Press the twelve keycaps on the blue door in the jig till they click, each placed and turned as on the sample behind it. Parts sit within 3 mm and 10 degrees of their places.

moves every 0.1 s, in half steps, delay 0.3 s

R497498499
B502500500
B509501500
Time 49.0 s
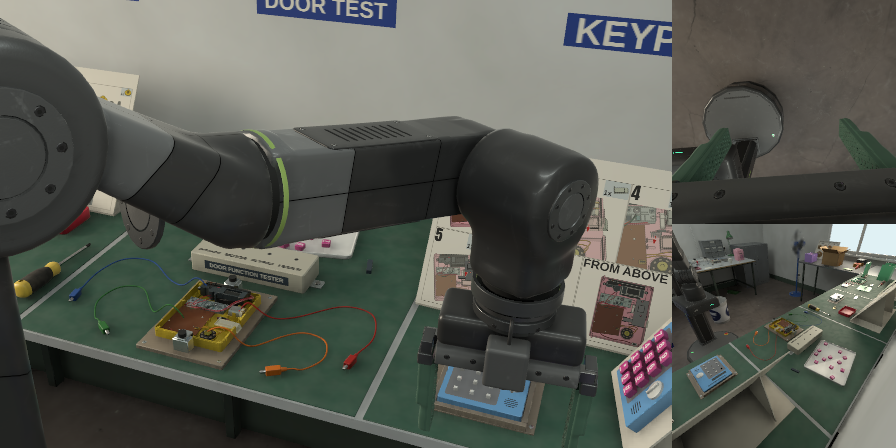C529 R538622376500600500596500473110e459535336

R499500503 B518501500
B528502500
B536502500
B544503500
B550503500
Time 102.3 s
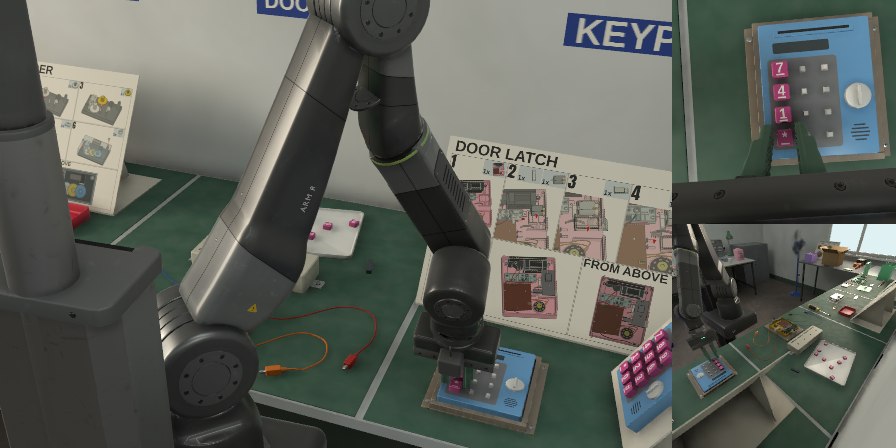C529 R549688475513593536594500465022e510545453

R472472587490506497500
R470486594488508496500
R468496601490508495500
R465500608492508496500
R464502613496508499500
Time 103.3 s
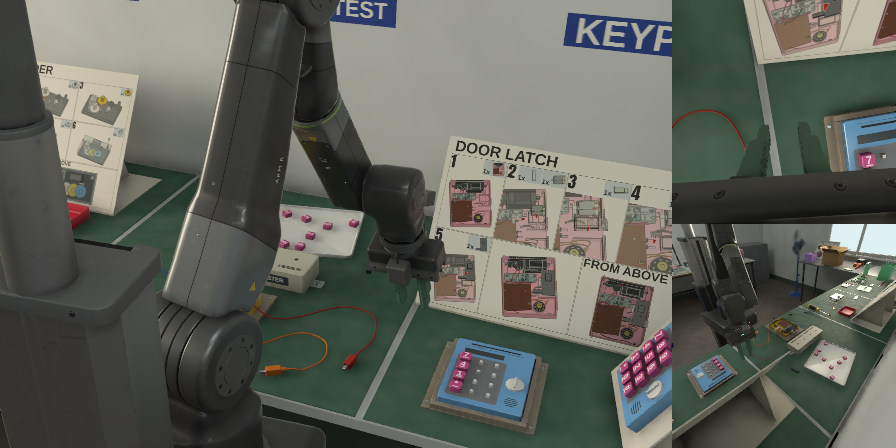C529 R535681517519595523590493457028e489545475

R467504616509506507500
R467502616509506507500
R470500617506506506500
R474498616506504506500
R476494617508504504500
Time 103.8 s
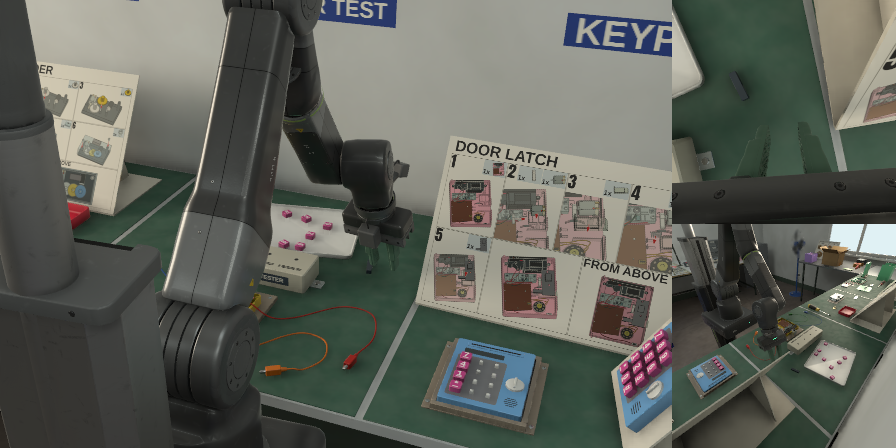C529 R525683553515595529587501451028e483554493

R479492618507506502500
R481494617504508499500
R484498614502508495500
R487510600502506493500
R492522579499506492500
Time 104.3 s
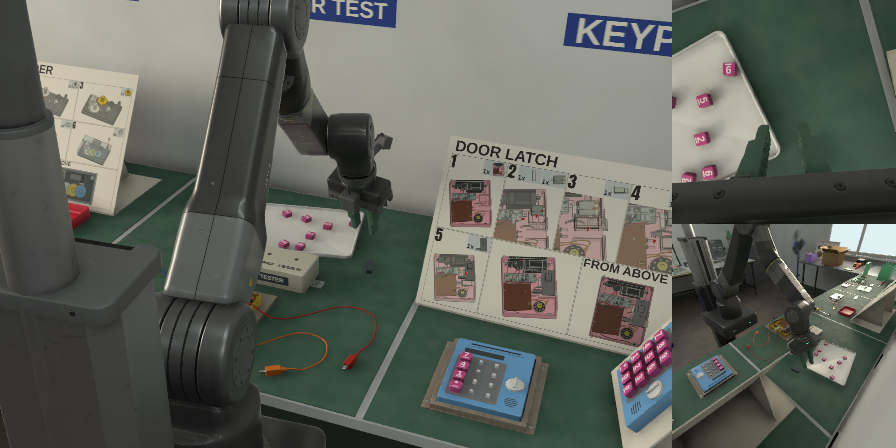C529 R518682585513594532584506446028e479565507

R496526548500504494500
R497522522501502496500
R499512504501502496500
R500506500
hold
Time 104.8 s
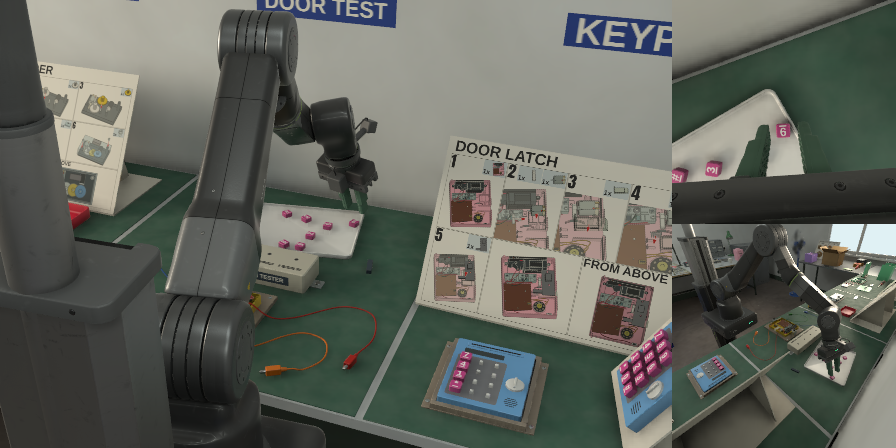C529 R515687607521593531581501442028e476579519

R501498497
hold
hold
hold
R503498497
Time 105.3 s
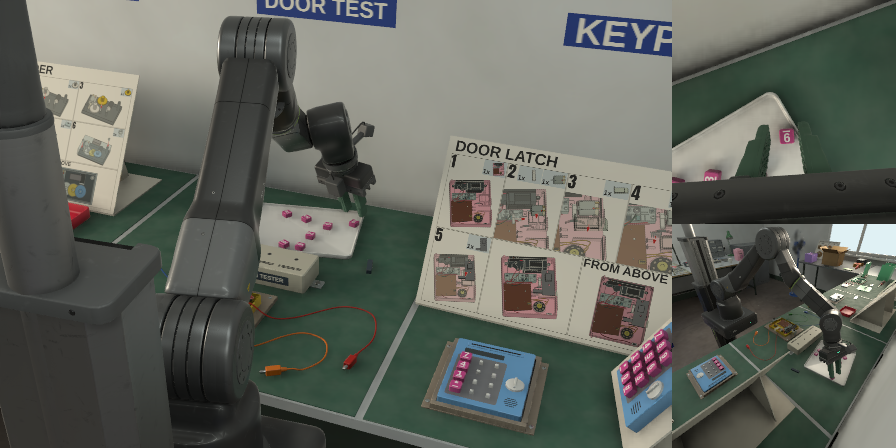C529 R515688608522593531581500441028e476580520

hold
hold
hold
R499512496
R499524496
R499522498
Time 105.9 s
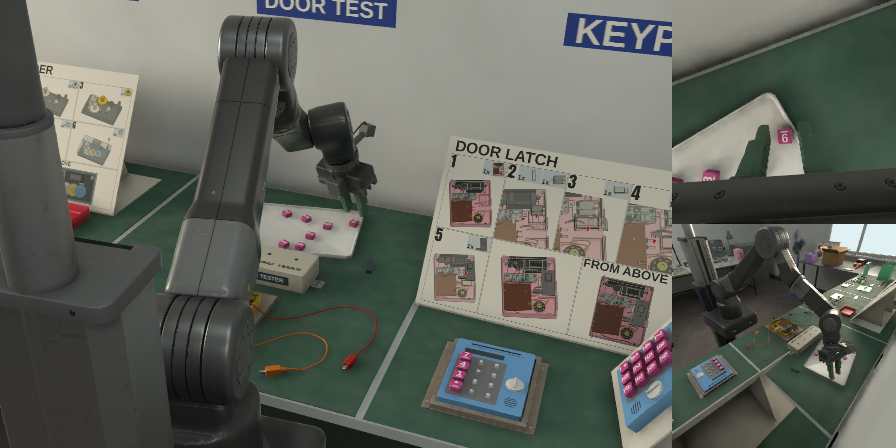C529 R516688607522593531581500441028e476579519

R499512498
R499504498
hold
R499498498500500500472
hold
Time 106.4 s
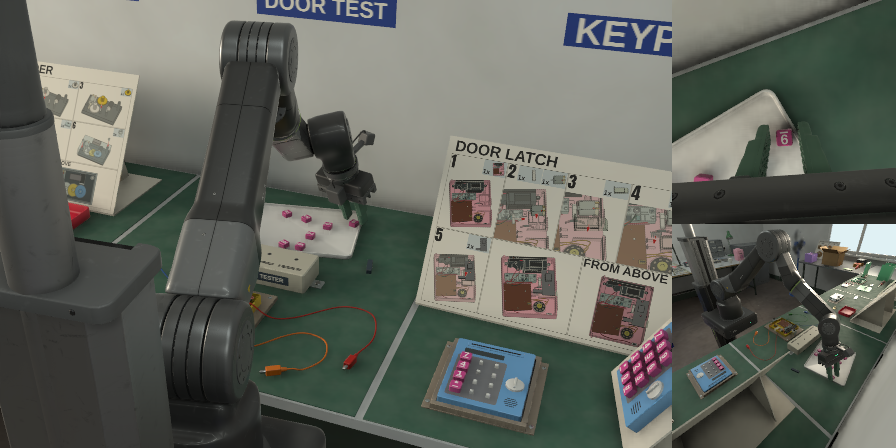C529 R516693607522593531581500441028e477582521

hold
hold
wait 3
R501490497
R501480497
R499468498
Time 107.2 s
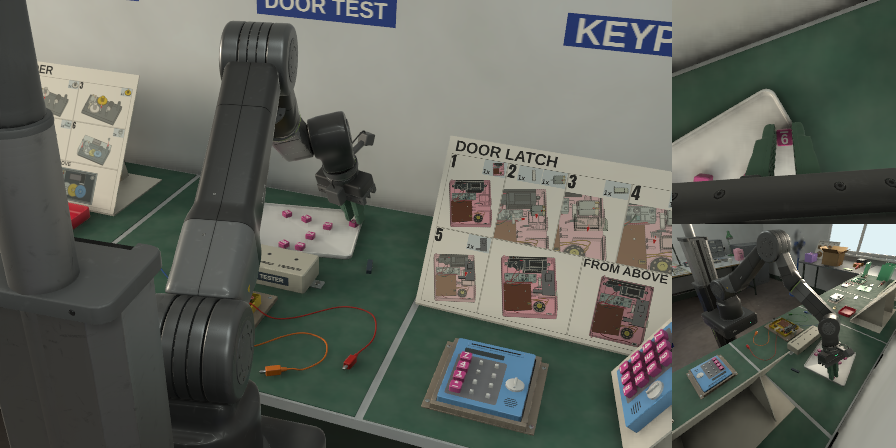C529 R516693607522593531581500441016e477582521

R500462500
R499472498
R499490498
hold
hold
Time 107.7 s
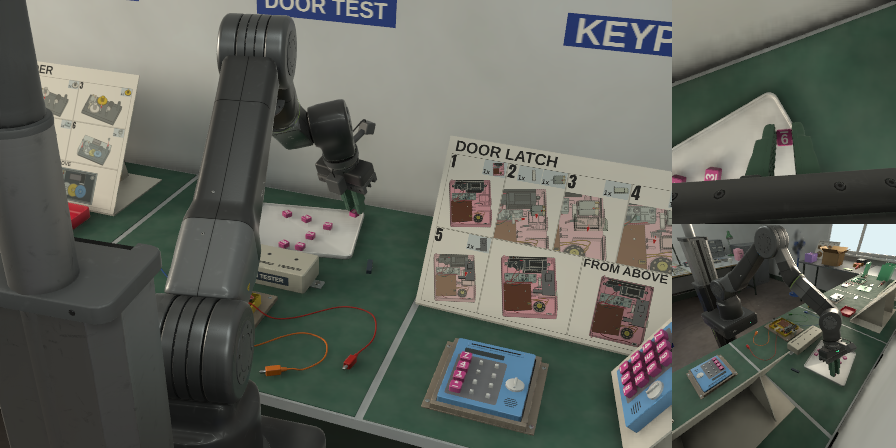C529 R516686607522593531581500441016e476578519

R502486493504506505500
R502474482506516511500
R508466452509532518500
R513468423511548526500
R518474396513560529500
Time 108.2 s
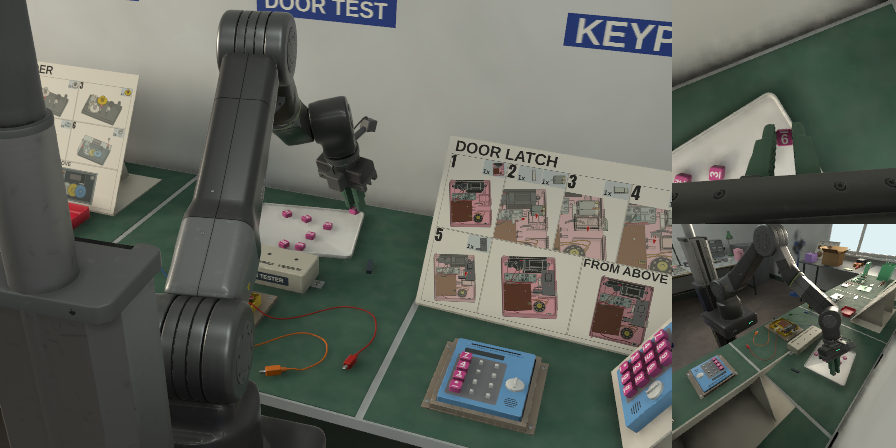C529 R516683606521593531578504437016e477575516

R521484382512566532500
R524490377509570531500
R525494374508570527500
R527498373506572521500
R529498373503572520500
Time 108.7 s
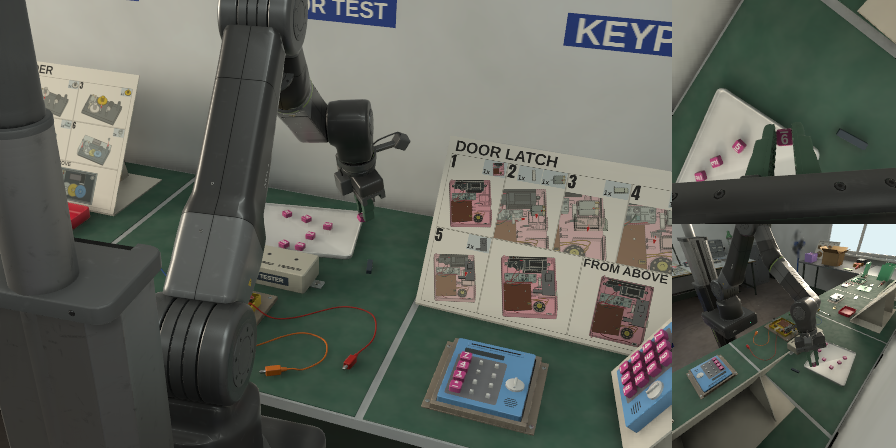C529 R521678578513594533528528408016e481559500

R532498376505572519500
R539496378504574518500
R550496380498574518500
R558496384490574519500
R566496387481576519500
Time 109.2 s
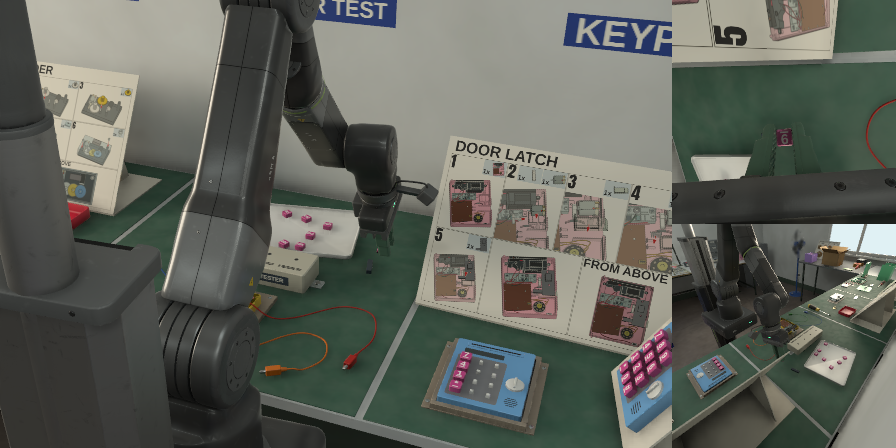C529 R530677544516595528457532415016e485548483

R570496388475576520500
R570498388470576517500
R570500388467576516500
R571504390464576513500
R568510393463574509500
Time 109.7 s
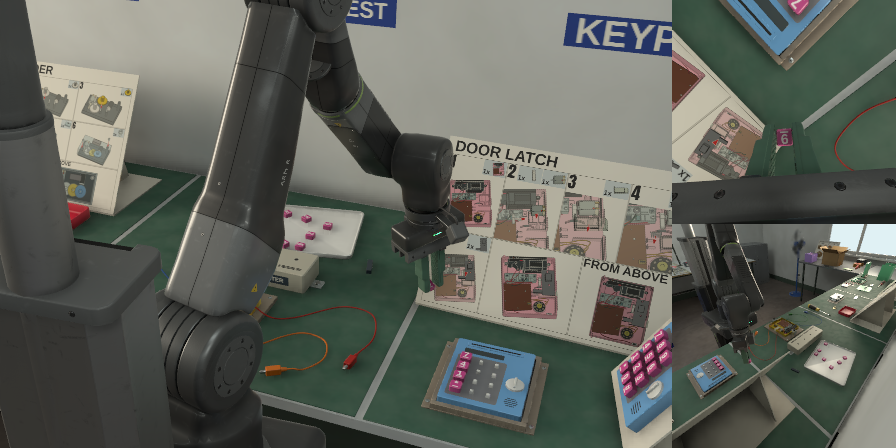C529 R547676513509600501407509463016e495547475

R557518409464564507500
R545524429469552503500
R527526456477536502500
R512522479485520501500
R502512493492508501500
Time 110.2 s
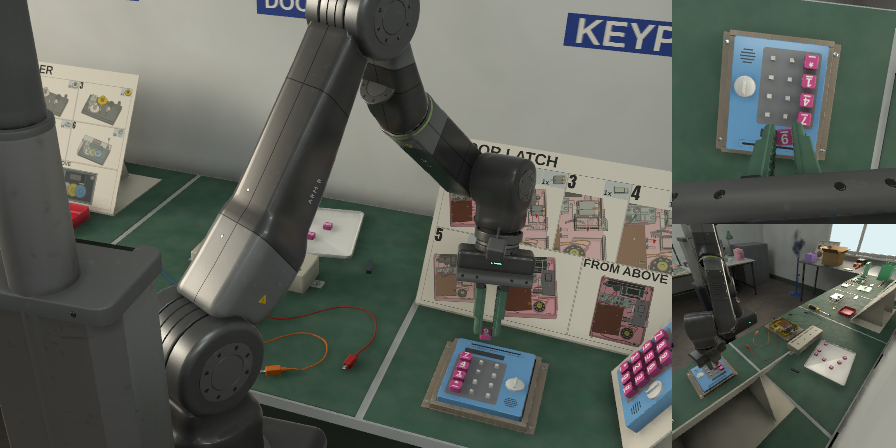C529 R564680487491595470403499526016e514556476

hold
hold
hold
R497498499
R496498499
hold
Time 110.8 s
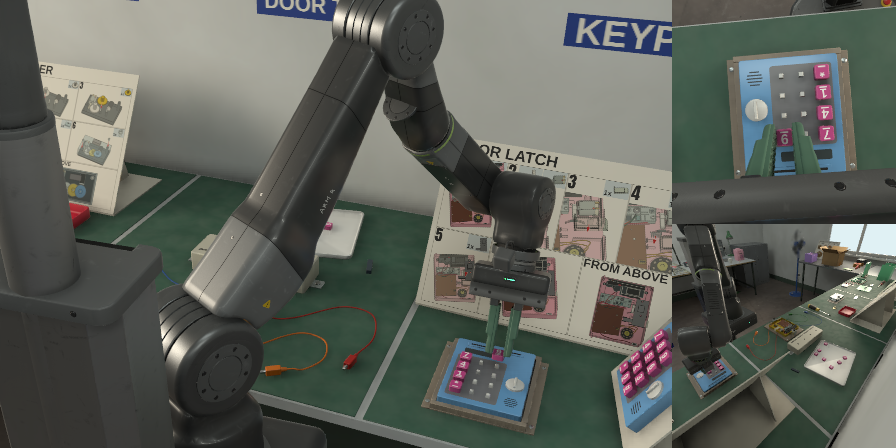C529 R565683484487593465406500535016e518560478

R496498499
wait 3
R499510498500502500500
R500520500500504500500
R500518500
R497512499
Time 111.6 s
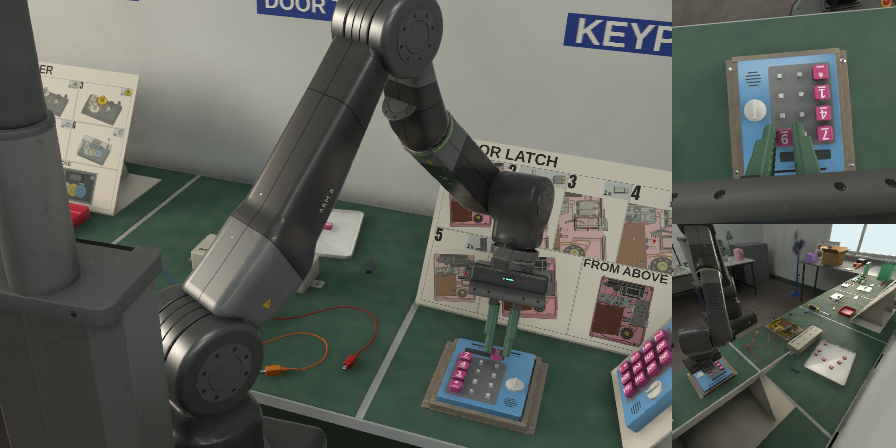C529 R565683484487593465406500535016e518560478

R497508499
R497508499
hold
hold
R497508499
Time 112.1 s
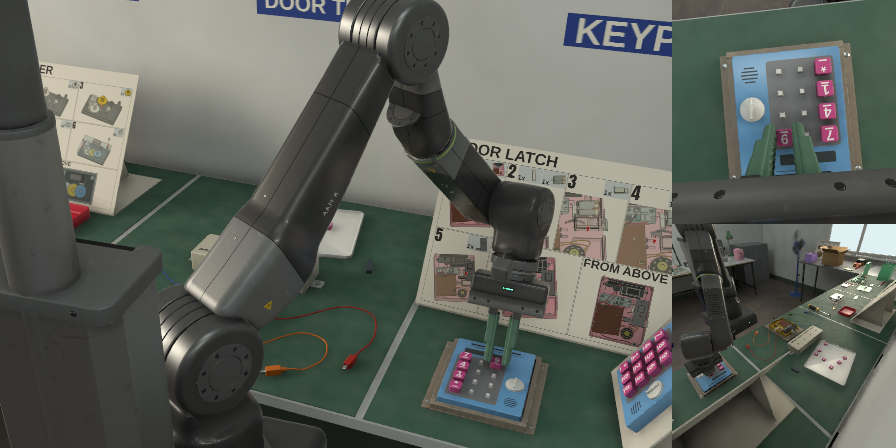C529 R565688484486593465407500536016e520562480

R497510499
R497512499
hold
hold
R497506499
R497500499500500500510
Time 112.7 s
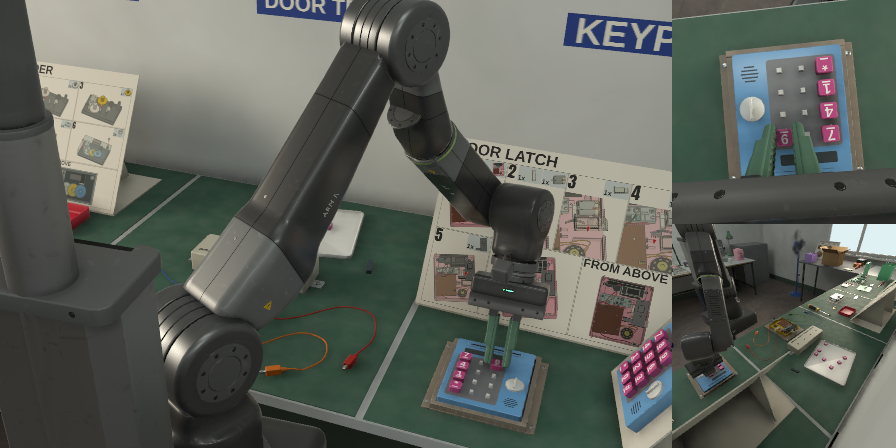C529 R565688484486592464407500536016e520563480

R497500499500500500506
hold
hold
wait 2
R497496499
R497486499
